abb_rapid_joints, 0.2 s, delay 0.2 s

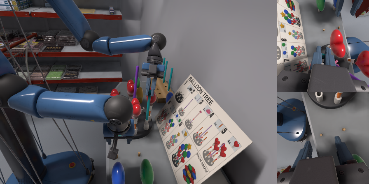R joints 1 18 78 22 -102 -103, 527 -140 140, -10 37 -92, 97 26 0, 58. L joints -4 30 73 35 -99 -80, 608 51 237, -1 -57 -82, -100 2 0, 10. Torso joints 837. Base. Camera 644 -562 622, -12 84 -53, 98 17 6
T_ROB_R: MoveAbsJ [0.9,18.4,77.8,22.4,-101.8,-102.5], vmax, fine, tool0;
T_ROB_R: g_MoveTo 57.9;
T_ROB_L: MoveAbsJ [-3.9,30.0,72.9,35.4,-98.8,-80.2], vmax, fine, tool0;
T_ROB_L: g_MoveTo 10.2;
Set_torso [837.3];
Set_base [0.0,0.0,0.0];

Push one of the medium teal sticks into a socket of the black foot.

T_ROB_L: MoveAbsJ [-3.9,29.8,71.5,35.2,-97.5,-81.1], vmax, fine, tool0;
T_ROB_L: g_MoveTo 0.0;
Set_base [-0.1,0.0,0.0];
